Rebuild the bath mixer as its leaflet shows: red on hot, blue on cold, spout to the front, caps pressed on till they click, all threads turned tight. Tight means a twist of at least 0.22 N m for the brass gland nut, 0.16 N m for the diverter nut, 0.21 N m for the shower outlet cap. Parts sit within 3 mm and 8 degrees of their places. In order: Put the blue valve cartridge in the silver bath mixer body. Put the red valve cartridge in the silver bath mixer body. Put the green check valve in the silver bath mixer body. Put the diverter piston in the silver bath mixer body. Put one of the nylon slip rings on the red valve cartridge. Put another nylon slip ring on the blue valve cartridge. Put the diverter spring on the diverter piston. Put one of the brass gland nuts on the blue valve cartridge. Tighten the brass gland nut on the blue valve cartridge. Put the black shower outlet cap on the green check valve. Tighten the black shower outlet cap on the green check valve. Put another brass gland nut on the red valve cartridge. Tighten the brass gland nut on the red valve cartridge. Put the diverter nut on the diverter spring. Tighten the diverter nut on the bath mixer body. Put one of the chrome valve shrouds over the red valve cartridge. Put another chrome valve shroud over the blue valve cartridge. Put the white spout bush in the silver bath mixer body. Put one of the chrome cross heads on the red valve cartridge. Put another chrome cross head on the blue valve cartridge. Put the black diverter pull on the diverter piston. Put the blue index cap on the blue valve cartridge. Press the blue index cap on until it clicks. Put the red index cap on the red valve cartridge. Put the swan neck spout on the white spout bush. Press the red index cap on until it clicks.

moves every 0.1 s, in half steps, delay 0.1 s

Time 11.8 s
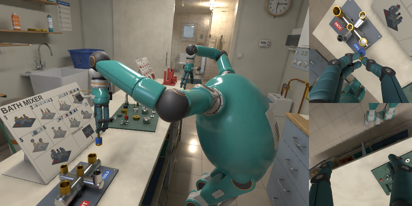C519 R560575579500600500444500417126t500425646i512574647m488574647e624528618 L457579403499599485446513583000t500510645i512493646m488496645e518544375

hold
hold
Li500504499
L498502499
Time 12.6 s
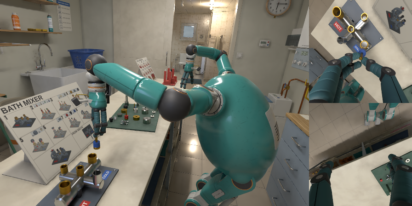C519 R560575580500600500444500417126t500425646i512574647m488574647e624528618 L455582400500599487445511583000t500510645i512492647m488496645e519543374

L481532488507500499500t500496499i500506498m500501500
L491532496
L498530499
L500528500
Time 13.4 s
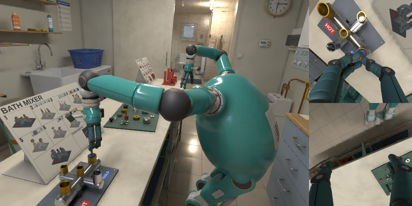C519 R560575580500600500444500417126t500425646i512574647m488574647e624528618 L451594399501600491446508584000t500509645i512492647m488497645e519543374

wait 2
Lt500498499i500503499
Lt500501500i500501500
L498502499500502500500t500502500i500498500m500498500
Lt500503500i500497500m500497500
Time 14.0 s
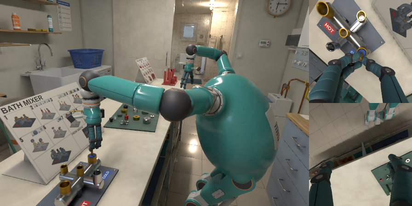C519 R560575580500600500444500417126t500425646i512574647m488574647e624528618 L451594399501600491446508584000t500510645i512492647m488497645e520543374

Lt500504500i500496500m500495500
L500498500t500507500i500492500m500490501
L502484501t500506500i500492499m500489501
L503472504m500491501
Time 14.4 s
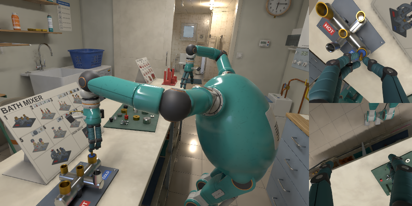C519 R560575580500600500444500417126t500425646i512574647m488574647e624528618 L451594399501600491446508584008t500515646i512487647m488492645e519543374

L501466521500502500500i500497500
L503466544500506500500i500499500
L505480576500514500500e472498515
L508494602500522500500m500499500
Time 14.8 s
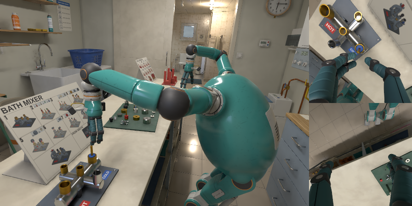C519 R560575579500600500444500417126t500425646i512574647m488574647e624528618 L452588403500600491448508585019t500519645i512482647m488483646e518542375

L510502616499526502500
L512508622499526502500
L511510623500526500500
L510510625500528500500
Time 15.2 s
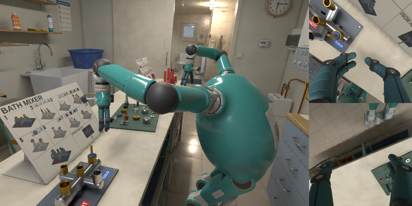C519 R560575580500600500444500417126t500425646i512574647m488574647e624528618 L454587427497599490464508593020t500519645i512482646m488482646e509540381

L509510622500528500500
L511510623500528500500
L511510623500526500500e443476579
L510510625500526500500e449472586
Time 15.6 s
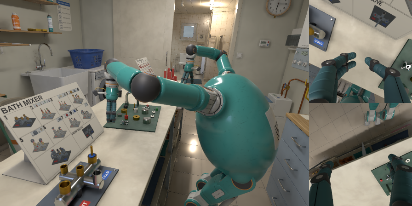C519 R560575580500600500444500417126t500425646i512574647m488574647e624528618 L456590454496599490484509598020t500519645i512482646m488482646e496536394

L510508625499526502500e451482592
L511510623499528502500e454490598
L511510623500528500500e461490601
L511510623500528500500e468492605
